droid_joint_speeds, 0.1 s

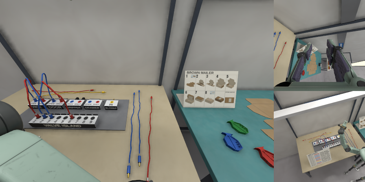R joints -73 113 24 54 56 93 -55, 648 228 617, 71 -65 -26, 4 -34 94, 40. Torso joints 619. Base. Camera 245 3 516, 82 2 -57, 3 -100 0

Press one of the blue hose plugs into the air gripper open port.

[-0.01, 0.00, -0.01, -0.01, 0.00, 0.01, 0.00, 0.67, 0.000, 0.004, -0.070, 0.00]
